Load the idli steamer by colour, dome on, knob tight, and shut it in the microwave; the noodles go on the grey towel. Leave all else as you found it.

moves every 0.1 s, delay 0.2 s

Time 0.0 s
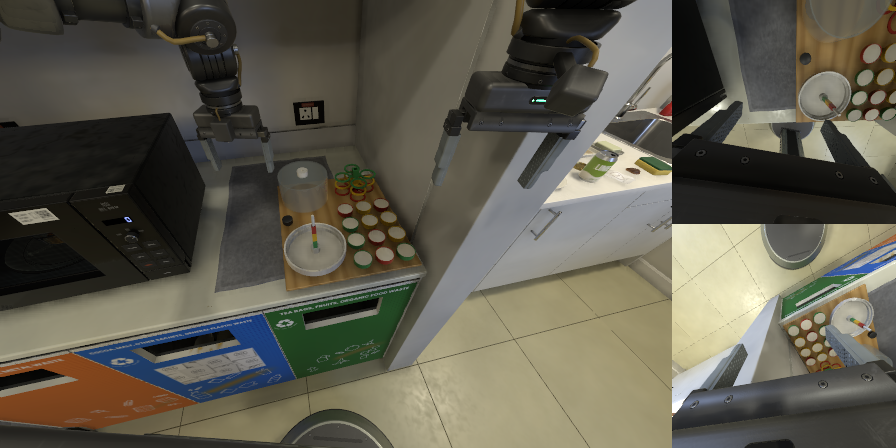C546 R551551321500600500400500505110e604484286 L449576369500600500600500495110e417497315 E503546

hold
R500497497500499500500 L499500497
R500494492500497500500e499490487 L496499492500501500500
R499486482500494500500e499480472 L492498483500503500500
R498477470500491500500e498472458 L487496472500505500500
R497469460500488500500e499473453 L483494461500506500500
R497465454500485500500e502478454 L479493454500507500500
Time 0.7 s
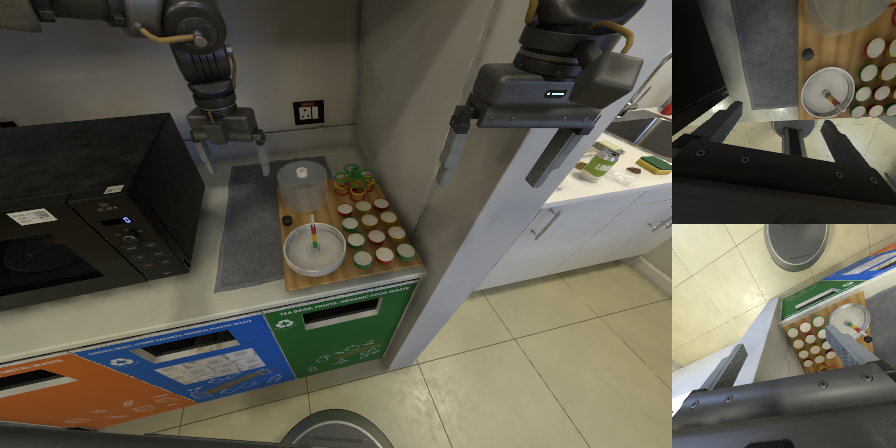C546 R551544312500600500400500496110e603477276 L446576360500600500599500490110e410496311 E503546

R497466455500485500500e502484459 L478494452500508500500
R498468460500486500500 L478495453500509500500
R499475469499489500500 L478495453499509500500
R499483480499493500500 L478495453499508500500
R499492489499497500500 L478495453499508500500e467498467
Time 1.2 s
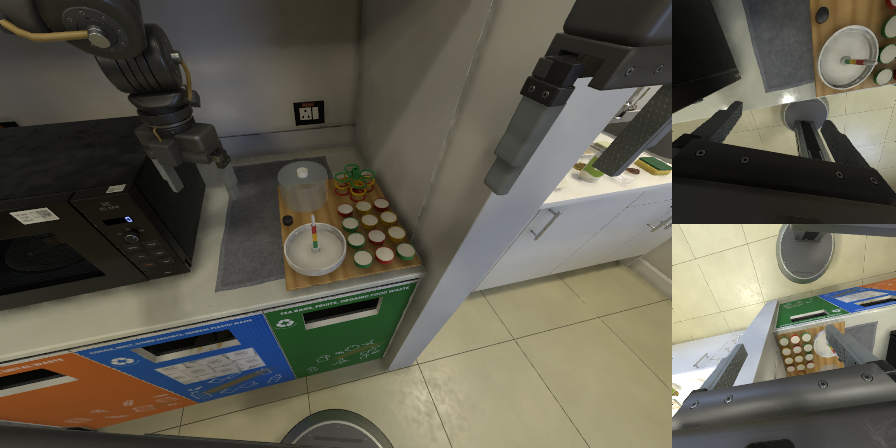C546 R550530294500600501403500474110e604469256 L436573339500600501597500477110e390493297 E503546

R499497496 L478495453499508500500e468499465
L480495456499508500500e471502467
L482495460499507500500e474504470
L486496470499505500500
L491497479499503500500
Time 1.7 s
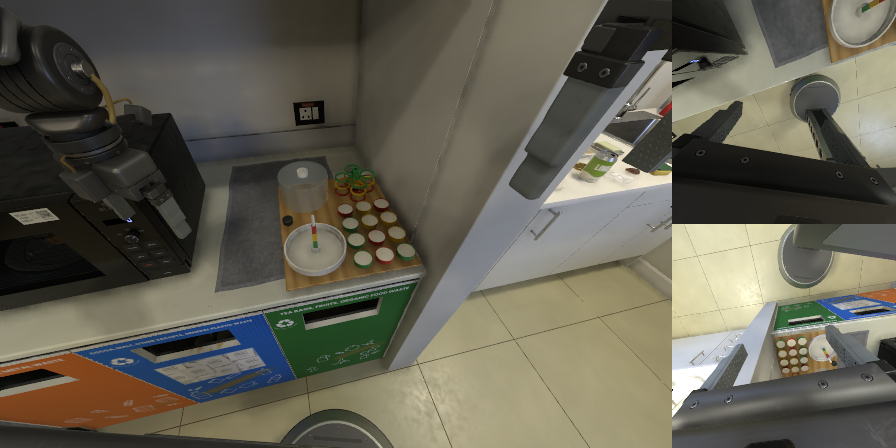C546 R550527291500600500404500471110e604468254 L425571317500600501593500464110e374494281 E503546

L495499489499502500500
hold
hold
hold
hold
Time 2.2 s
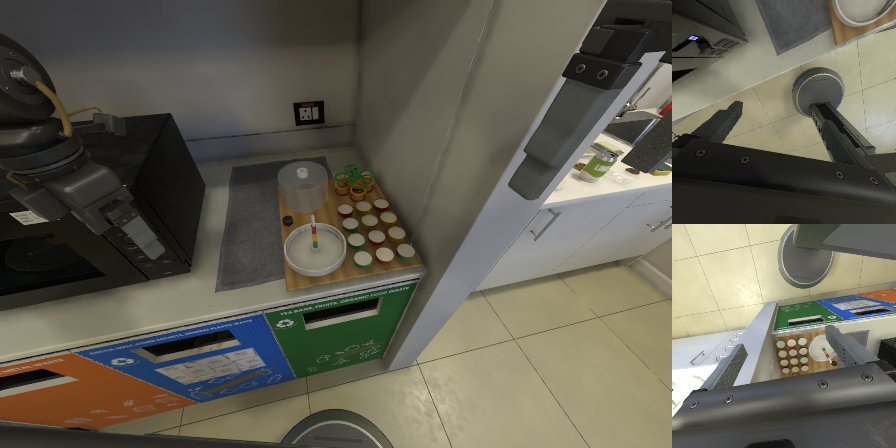C546 R550528291500600500404500471110e604468254 L422570311500600500592500461110e370495276 E503546

R500499499 L500499500
R500495500e499495498 L500495500e501494499
R500487500e499487498 L500487500e501486499
R500479500e499480499 L501479499e501479500
R501473499e497476497 L501473499e501476499
R501473499e496476496 L500473499e501476499
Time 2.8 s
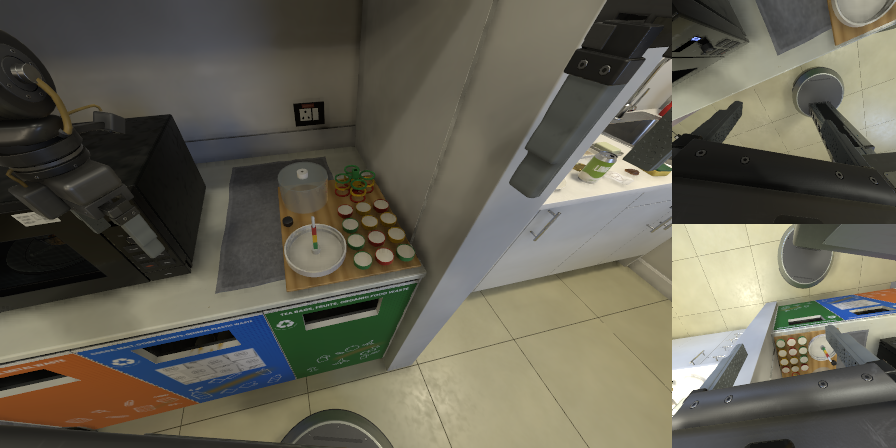C546 R550527291500600500404500471110e603468253 L422569311500600500592500461110e370494276 E503546

R500476500e498477498 L499476500e500477499
R499479500e500479501 L500479500e500479501
R500479501e500479501 L500479501e500478501
R500479500e501479501 L500479500e500478501
R501482500e503480502 L500482500e500479502
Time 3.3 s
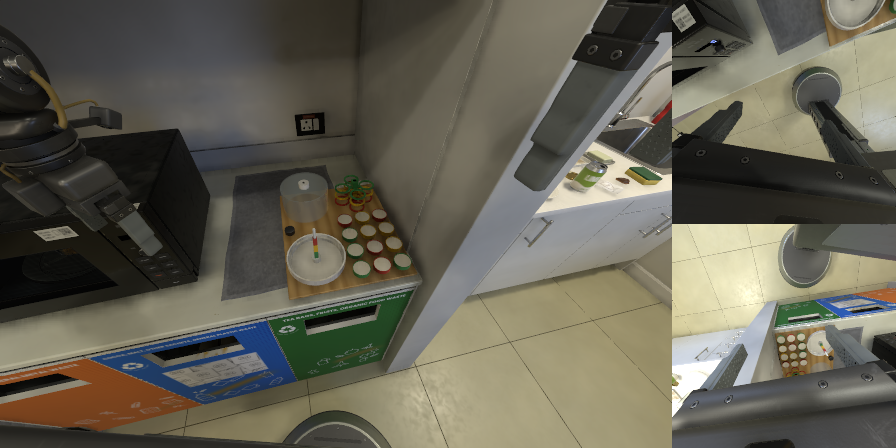C546 R550526291500600500404500471110e602466253 L423568311500600500592500461110e370493275 E503546

R500488499e505484504 L500488499e499484503
Re503493503
hold
L500500501
hold
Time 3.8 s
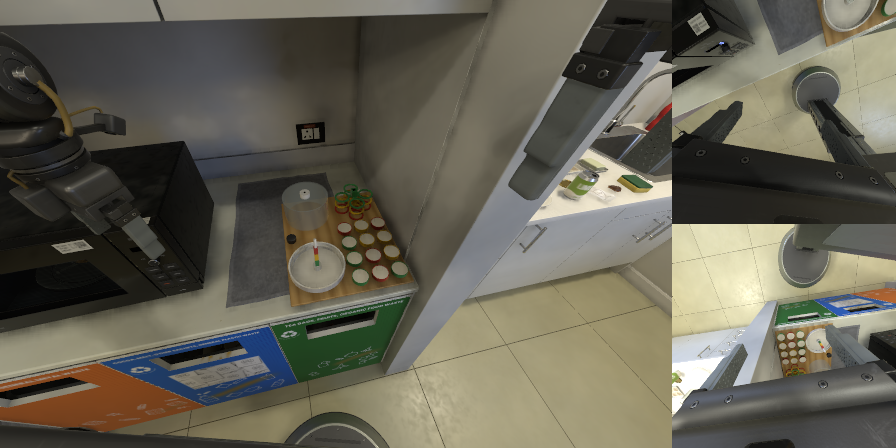C546 R550528291500600500404500471110e604468254 L422570311500600500592500461110e370495276 E503546

hold
hold
B498500504
B496500511
B492500520
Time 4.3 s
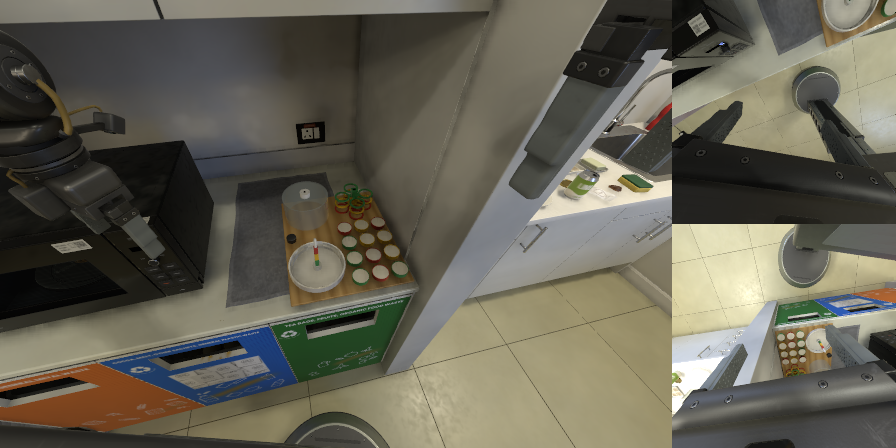C546 R550527291500600500404500471110e604468254 L422570311500600500592500461110e370495275 E503546

B489500528
B485500536
R499499498 B482499544
R499499499500499500500 L499499498 B478499553
B476499558
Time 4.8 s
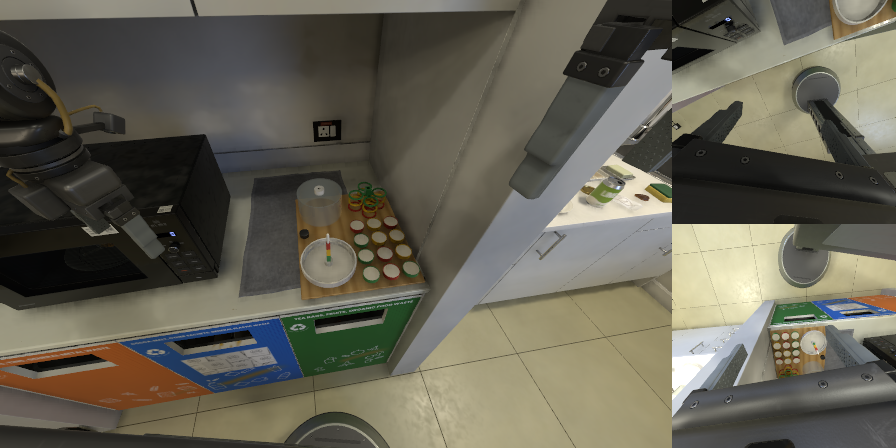C546 R550527291500600500404500471110e604468253 L422570311500600500592500461110e370495276 E503546

L499500498 B473498564
B471498570
B469498574
L500499498 B468498576
B466497582
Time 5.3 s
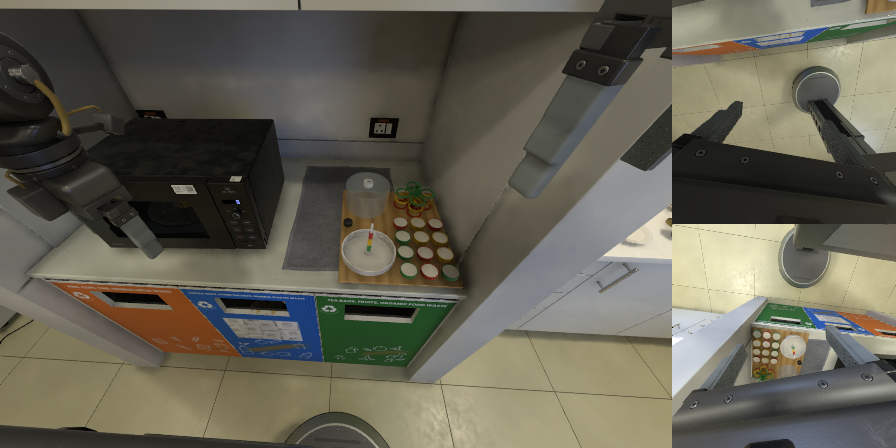C546 R550527291500600499404500470110e602468255 L422570310500600500592500461110e368495270 E503546

R501500499 B465497584
B464497585
B464497584
B464497585
B466497583
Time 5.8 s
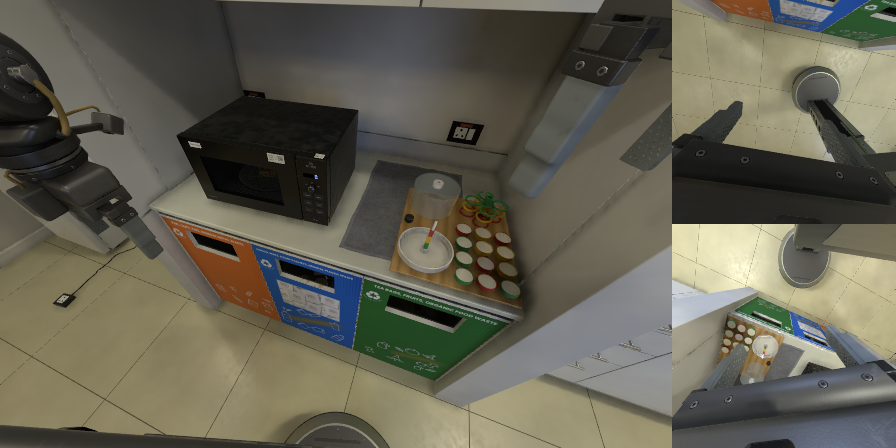C546 R550527291500600499404500470110e602468255 L422570310500600500592500461110e368495269 E503546

B466497581
B467497579
B469497574
B471498569
B473498564
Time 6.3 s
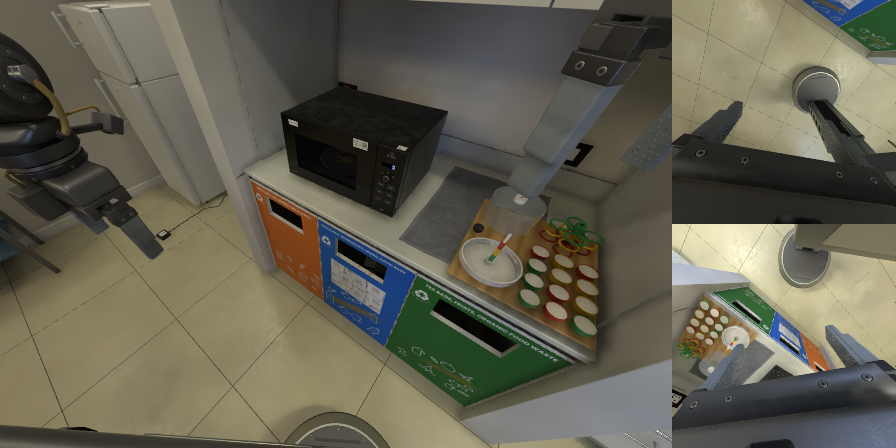C546 R550527292500600500404500470110e604468254 L422570310500600500592500461110e370495276 E503546

B475498559
B478498554
B480498546
L501500501 B484499538
R502500500 B487499530
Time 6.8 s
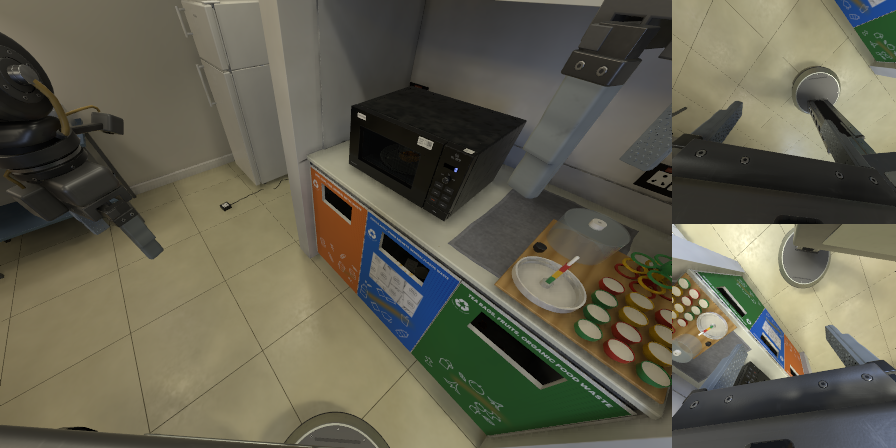C546 R550527292500600500404500470110e603468254 L422570310500600500592500461110e370495276 E503546

L502500502 B491499522
B494499516
L502500502
B504499503
B513499502
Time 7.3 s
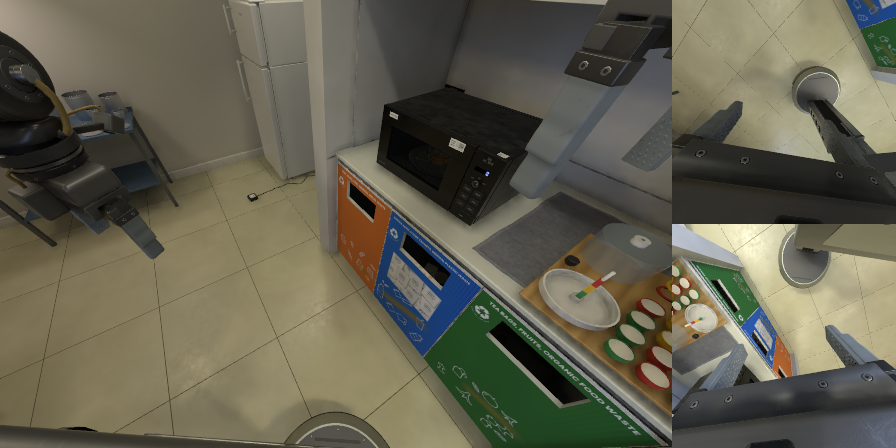C546 R550527291500600500404500470110e604468254 L422570311500600500592500461110e370495276 E503546

B523499504
B532499506
B541500507
B548500507
B555500507
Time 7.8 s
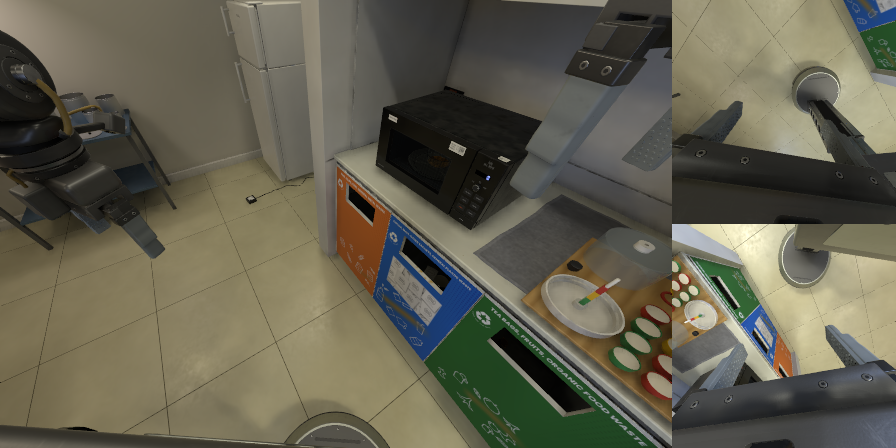C546 R550527291500600500404500470110e604468257 L422570311500600500592500461110e370495279 E503546

B560500506
B565501506
B570501505
B572501504
B571501503
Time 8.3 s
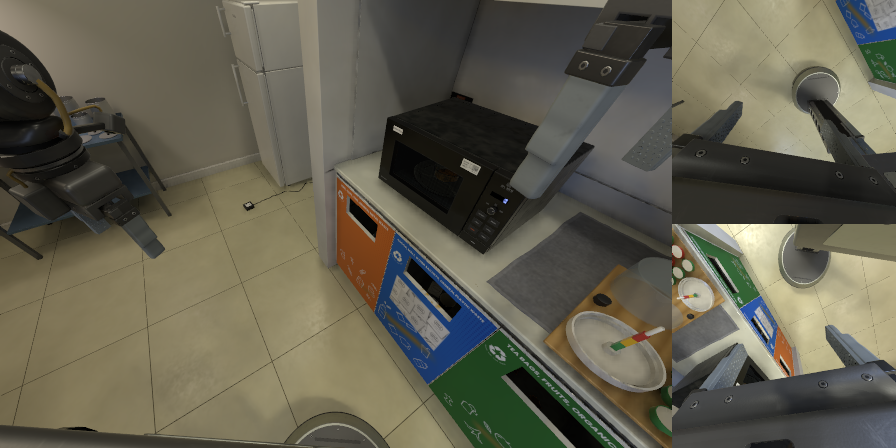C546 R550527291500600500404500470110e604468255 L422570311500600500592500461110e370495277 E503546

B572501503
B571501502
B567501501
B563501500
B558501499
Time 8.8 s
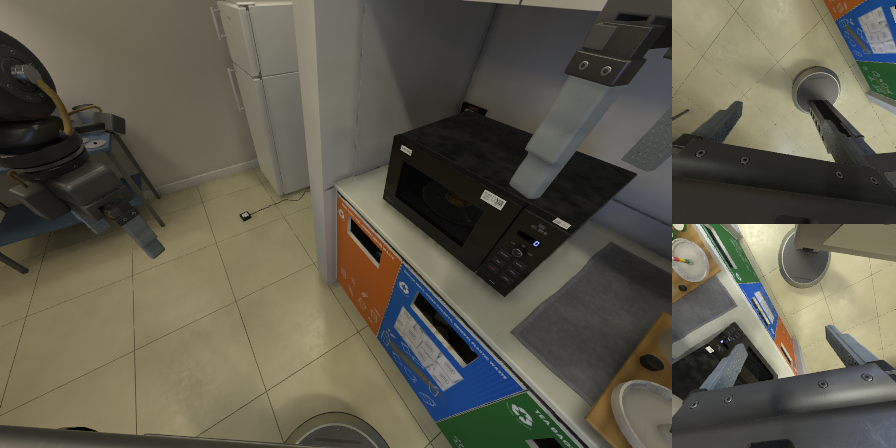C546 R550527291500600499404500470110e604468254 L422570311500600500592500461110e370495276 E503546

B551501499
B544501499
B535501498
B527501498
B518501498
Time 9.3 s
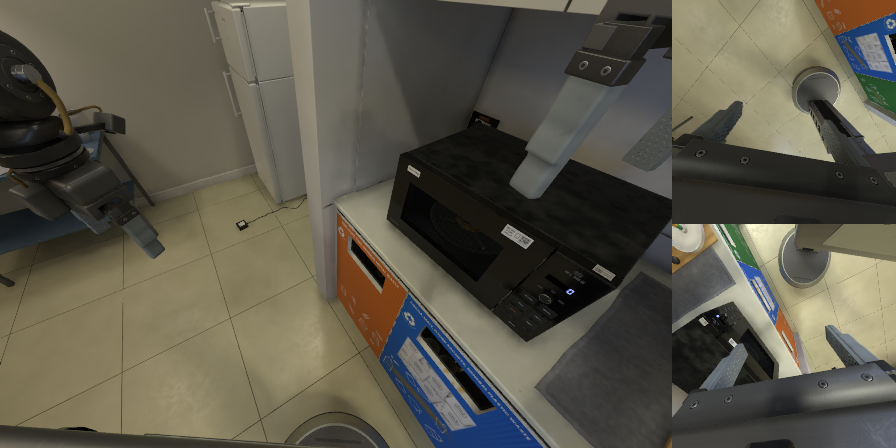C546 R550527291500600499404500470110e603468253 L422570310500600500592500461110e370495275 E503546

hold
B503501494
B502501487
B505501477
B507501467
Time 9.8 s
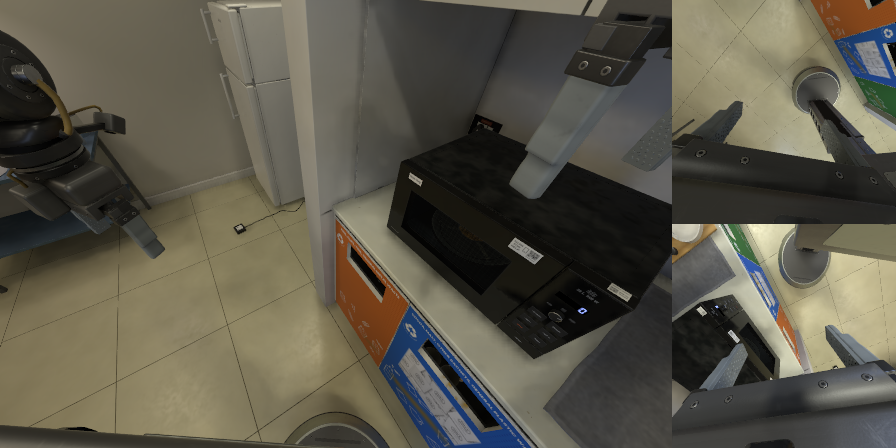C546 R550527291500600499404500470110e604468253 L422570311500600500592500461110e371495277 E503546

R502501504500501500500 L502500504 B509500457
R502501503 B512500447
L502500502 B513500439
R502500498 B515500432
B516500425
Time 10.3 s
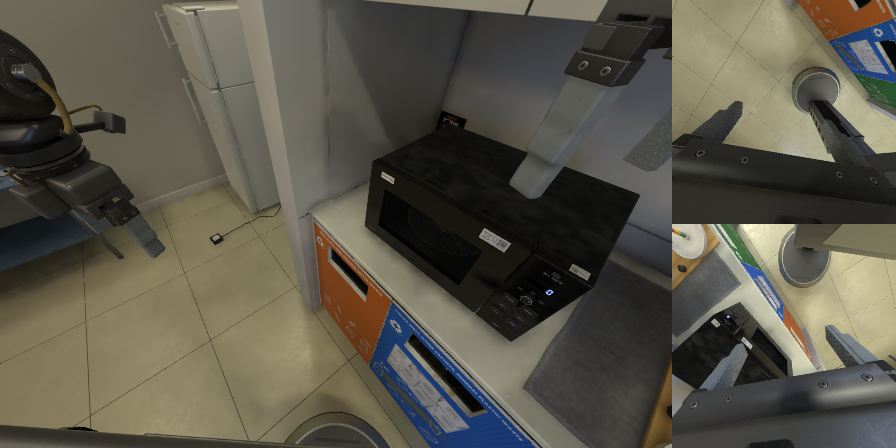C546 R550527291500600500404500471110e605468252 L423570311500600500592500461110e372495279 E503546

B517499420
L501500501 B518499415
B518499414
B519499413
B519499412
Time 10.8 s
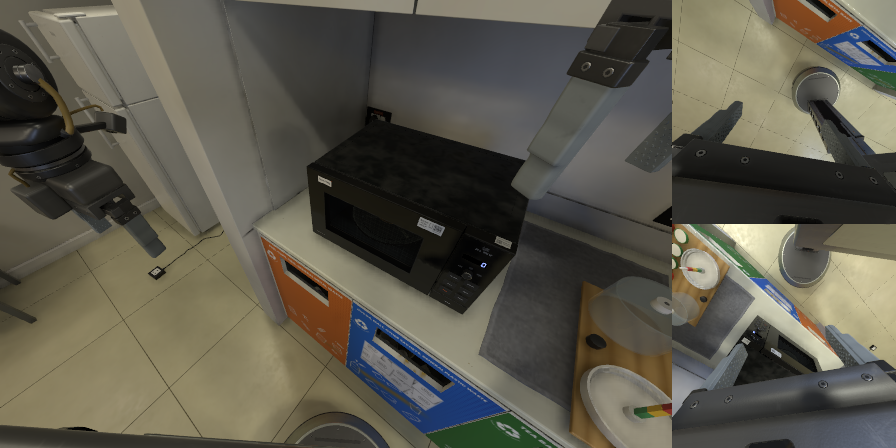C546 R550527291500600500404500471110e604468253 L423570311500600500592500461110e371494276 E503546

B518499415
B517499418
B516499424
B515499431
B514499438
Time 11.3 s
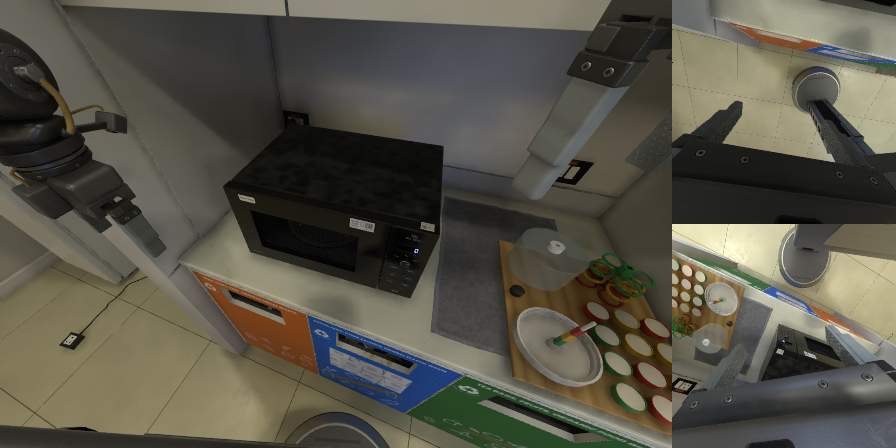C546 R550527291500600500404500471110e605468252 L423570311500600500592500461110e372494280 E503546

B512499447
B510500456
L499500498 B507500467
R499499499 B505500478
B503500489
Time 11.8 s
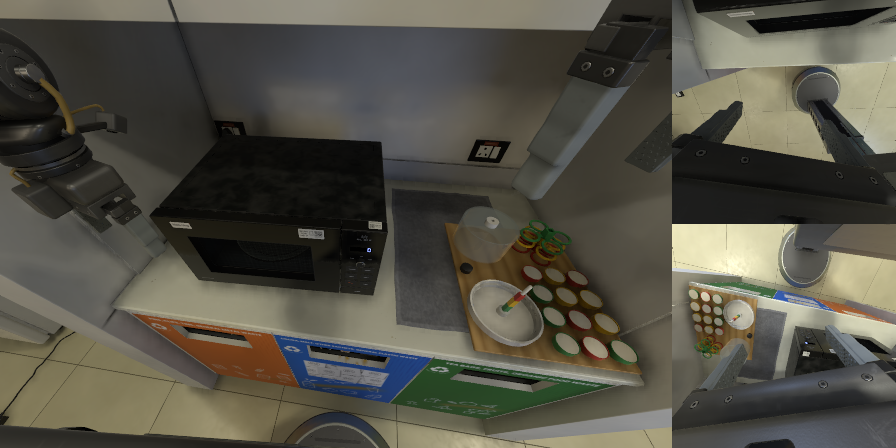C546 R550527291500600500404500471110e604468252 L423570311500600500592500461110e371494278 E503546

R498500499 L498499498
hold
R499500500
hold
L501500500
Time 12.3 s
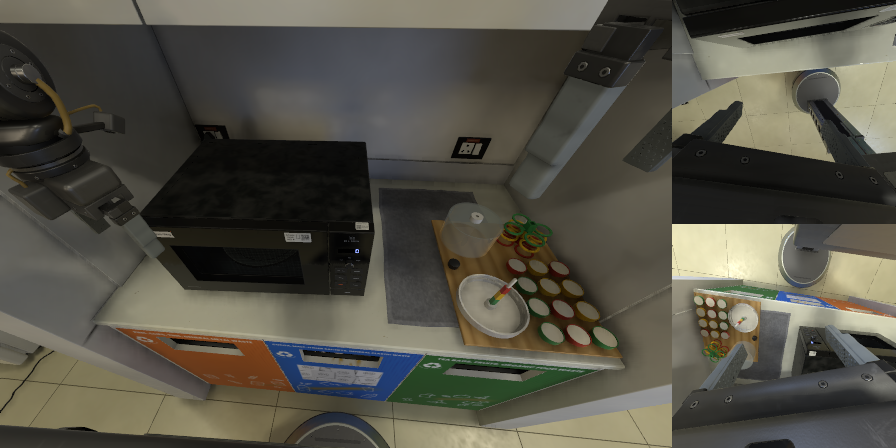C546 R550527291500600500404500471110e604468254 L422570311500600500592500461110e370495276 E503546

hold
hold
hold
E497500
E479500
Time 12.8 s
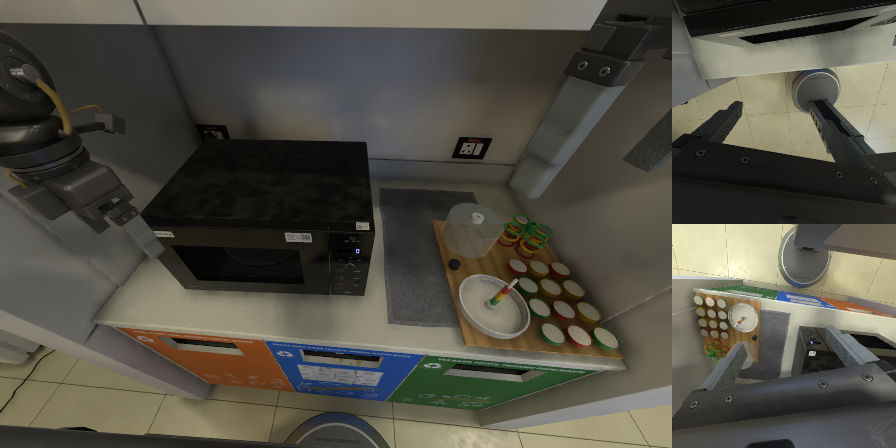C546 R550527291500600500404500471110e604468254 L422570311500600500592500461110e370495276 E503546

E449500
E416500
E393500
E390500
E408500
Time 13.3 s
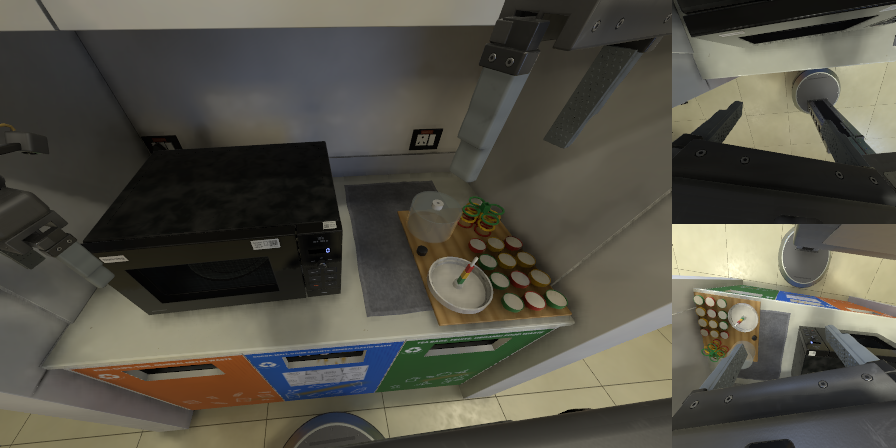C546 R527527304500600500420500441110e590468287 L400570279500600500600500494110e363495229 E483546

E441500
hold
hold
hold
hold
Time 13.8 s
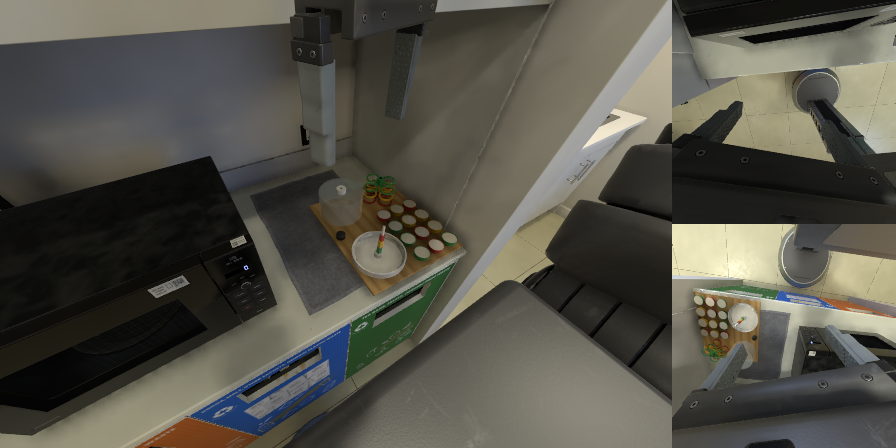C546 R507527309500600500438500422110e572468308 L391570252500600500598500520110e368495193 E468546

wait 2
R501503501500498500500
R502506503500495500500
R504511506500490500500
R506516509500487500500
R508521511500483500500
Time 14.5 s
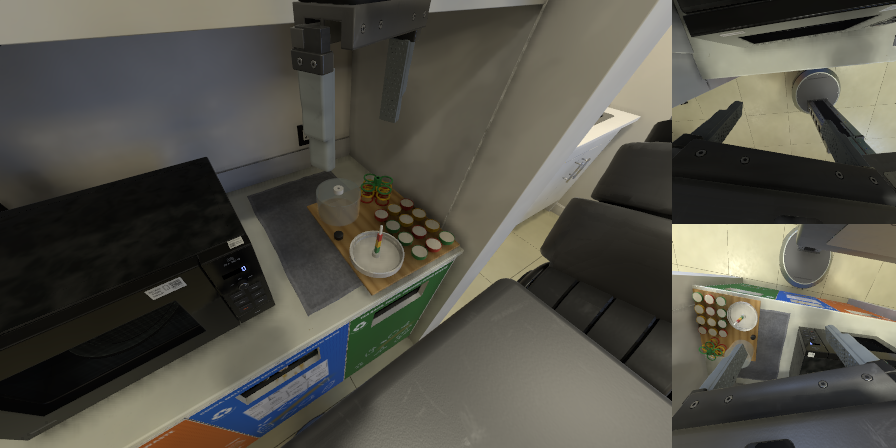C546 R508531310500600500446500416110e573469311 L391570251500600500598500521110e368495193 E468546

R509523513500481500500
R509523513500480500500
R508523512500480500500
R508523512500481500500e508511513
R508524512500481500500e508511512
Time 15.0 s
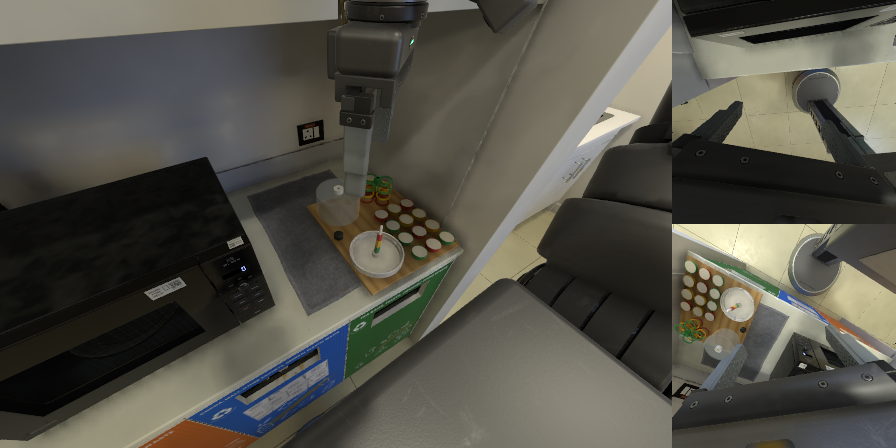C546 R512542316500600500477500403110e577475319 L391570251500600500598500521110e368495193 E468546

R508524512500480500500e508511513
R509524513500480500500
R508523513500480500500
R508523513500480500500
R508523512500481500500
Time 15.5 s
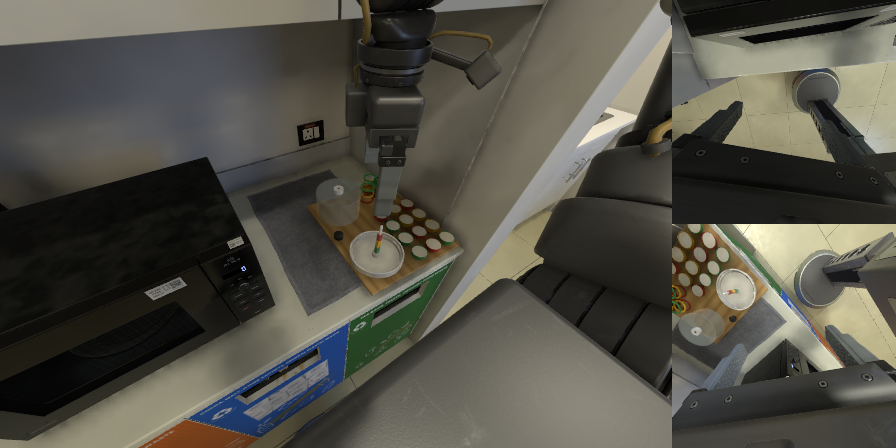C546 R516554322500600500508500400110e580481326 L391570251500600500598500521110e368495193 E468546

R509523512500481500500
R509524512500480500500
R509524512500480500500e505513511
R508523512501481500500
R508523513501481500500
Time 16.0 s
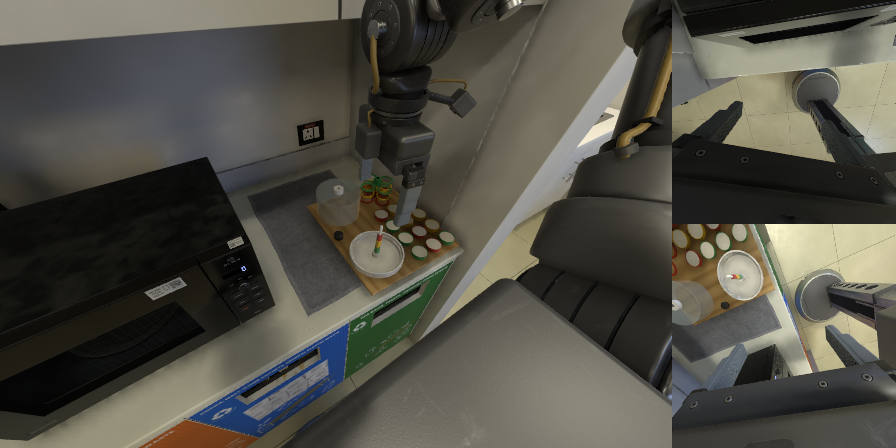C546 R520567329500600499545499411110e583488333 L391570251500600500598500521110e368495193 E468546

R508522514501481500500
R509521517502481500500
R510518521504481499500
R510516524506481499500
R510515526507481499500
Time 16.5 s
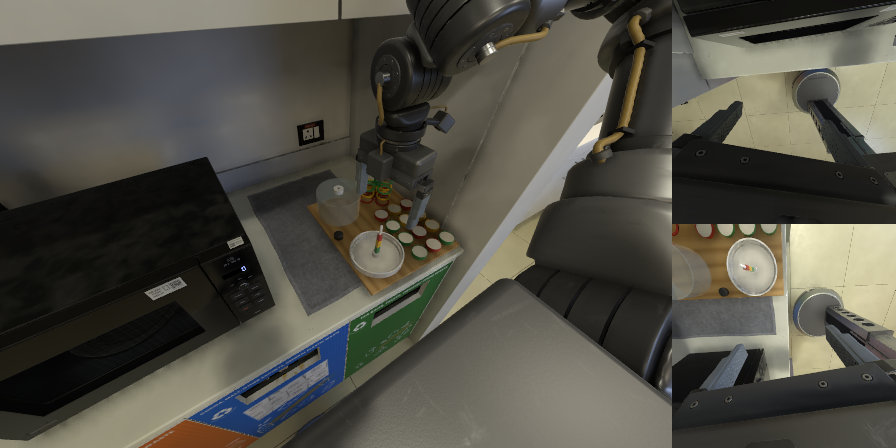C546 R524577337500600503570501429110e585496339 L391570251500600500598500521110e368495193 E468546

R509515526507482499500e506509504
R509515527508482499500e506503499
R509514527508482499500e507504499
R510514527508481499500e509510502
R509514527507481499500
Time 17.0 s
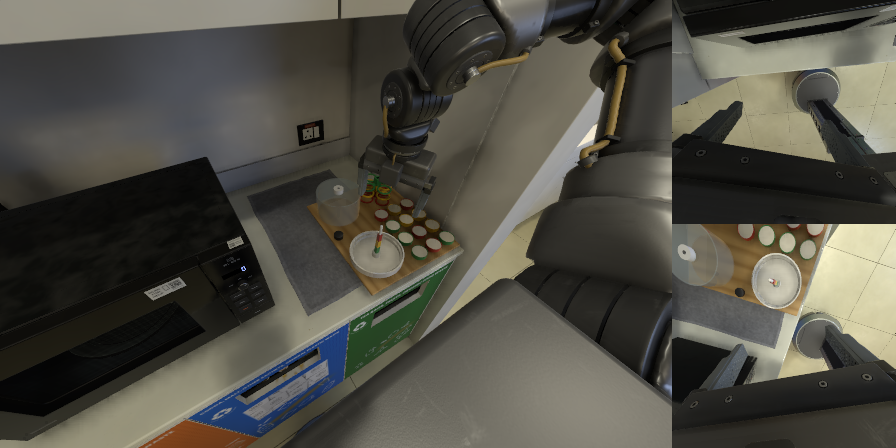C546 R529585352499599516591507459110e589500341 L391570251500600500598500521110e368495193 E468546

R509515527508482499500
R510515528508482499500
R509514527508482499500
R509514526507482499500
R508514526507481499500
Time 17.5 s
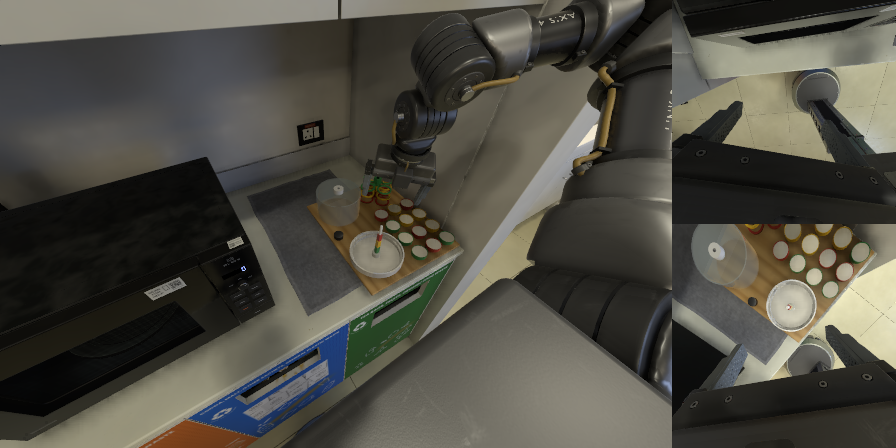C546 R534592364494596526599509488110e596510343 L391570251500600500598500521110e368495193 E468546

R508514526508481499500
R509514527508482499500
R509515527508482499500
R508514527508482499500
R508514525507482499500e519529496
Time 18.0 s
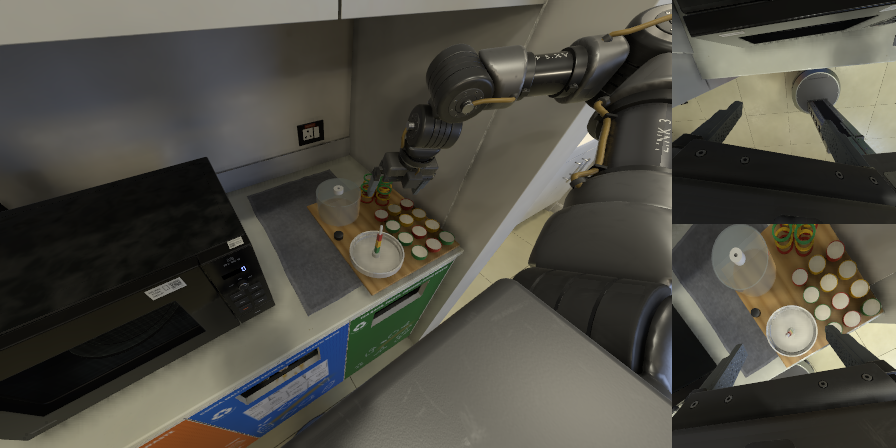C546 R538600379485592536597506525110e605523343 L391570251500600500598500521110e368495193 E468546

R507513523507483499500e517530496
R506512521506484499500e516527495
R505508516505488499500e511520496
R504505510503493500500e507514497
R502502504502497500500
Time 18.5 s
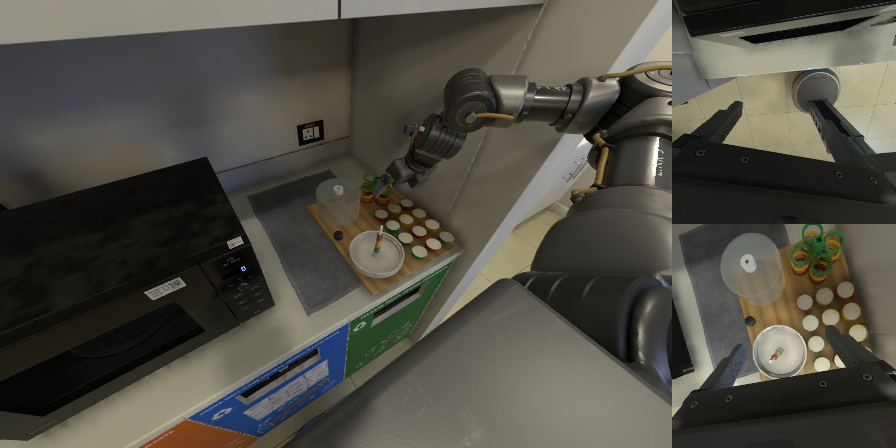C546 R541606390477589540587500549110e613536341 L391570251500600500598500521110e368495193 E468546

hold
hold
hold
hold
hold
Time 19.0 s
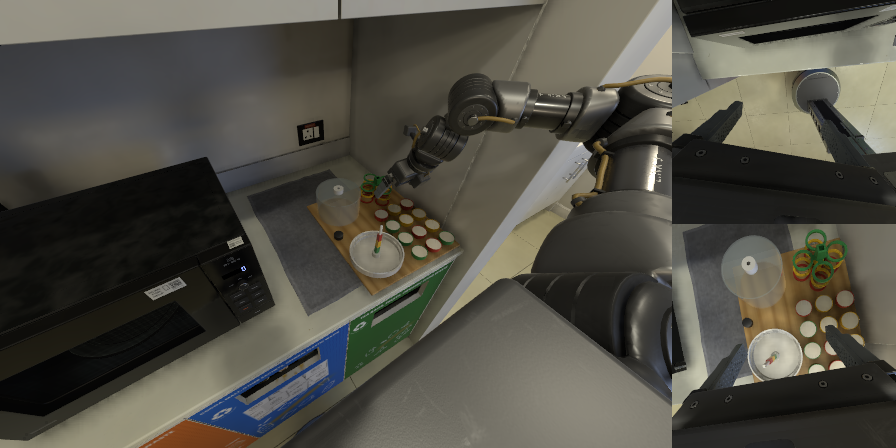C546 R542606390476588541586500550110e615537341 L391570251500600500598500521110e368495193 E468546

hold
R500502505
R500506511501500500460
R500511522501500501460
R501516532502500501460
R502521541502500501500e490512510
R502524546503500502500e487512512
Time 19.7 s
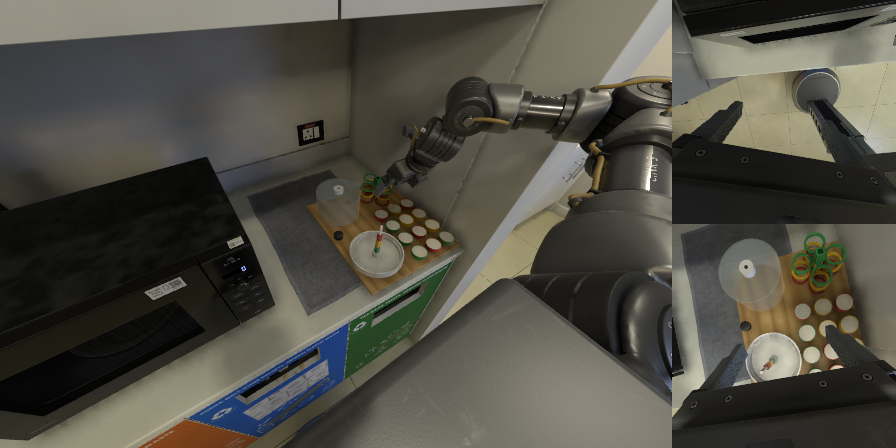C546 R542609397476588541586500550110e613539343 L391570251500600500598500521110e368495193 E468546

R502525548503500502500
R502524549504499502500
R503524549504499502460
R503524549504500502460
R502524549504500502468
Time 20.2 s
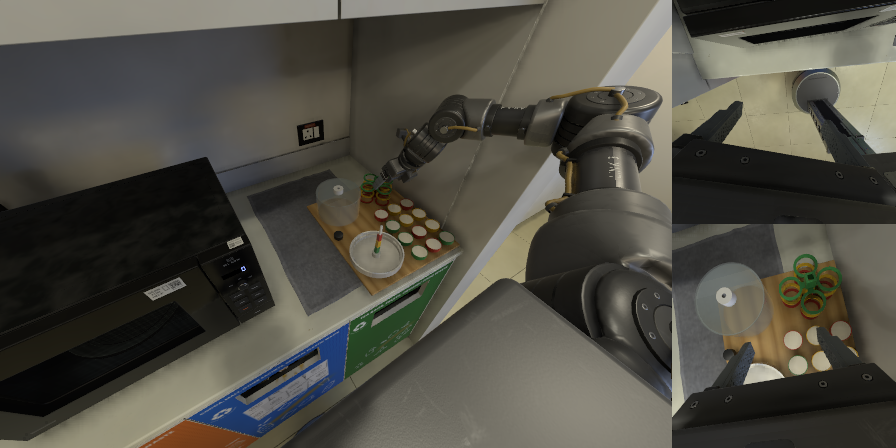C546 R543623422473585545586500551070e604544350 L391570251500600500598500521110e368495193 E468546

R501524548503500502500
R501522544503500502500
R501519538503500501500
R501513527503500501500
R500508517
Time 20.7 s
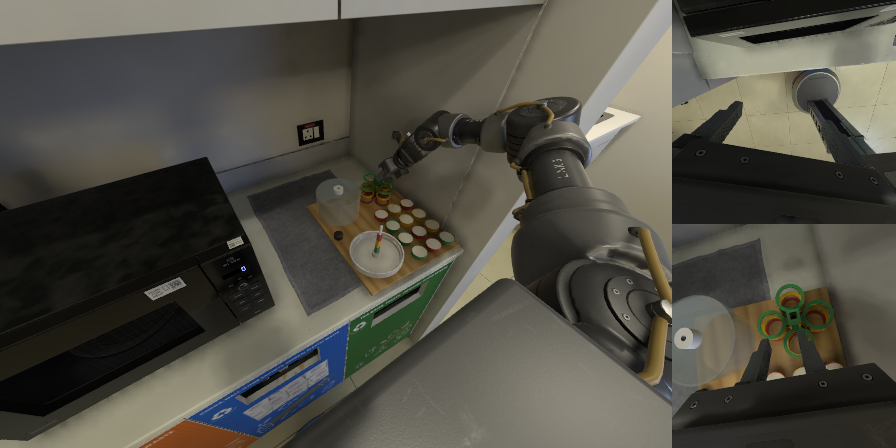C546 R544635445470582549586500551038e588553358 L391570251500600500598500521110e368495193 E468546

R501503507
R500501502
hold
hold
hold
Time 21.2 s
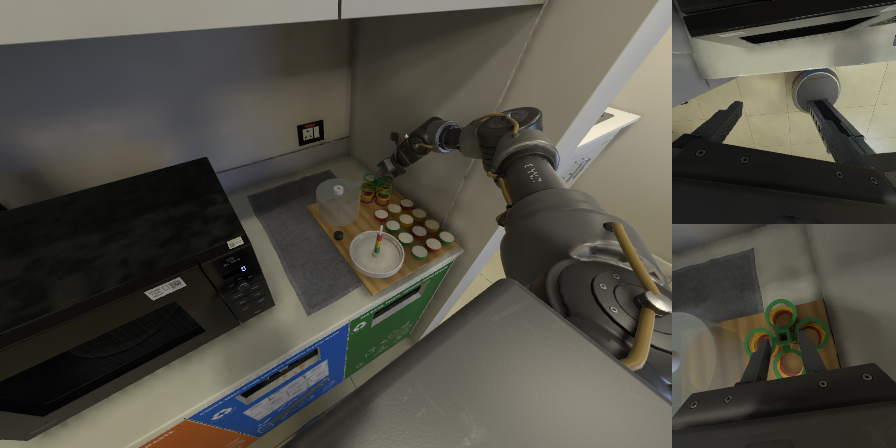C546 R544637450470581550586500551038e584556360 L391570251500600500598500521110e368495193 E468546

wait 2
R500502500
R499504501
R497509503500501500500
R496513505
R495515506
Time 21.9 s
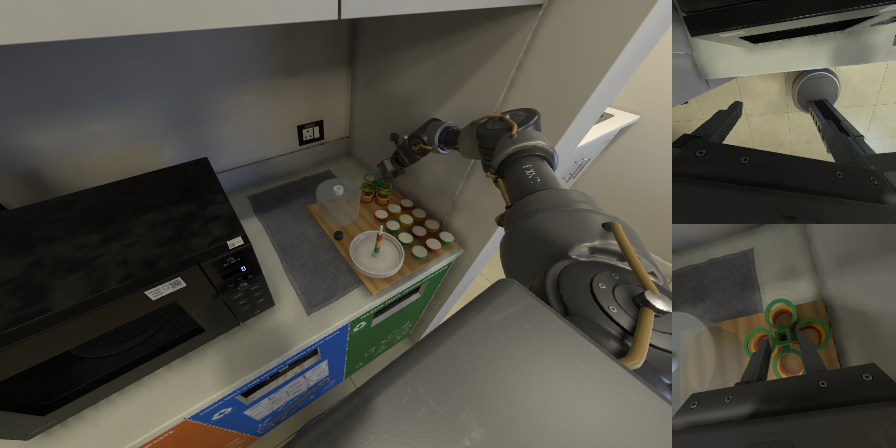C546 R544639451470581551586500551038e582557360 L391570251500600500598500521110e368495193 E468546

R496513506
R496509505
R498506503
hold
R500501500
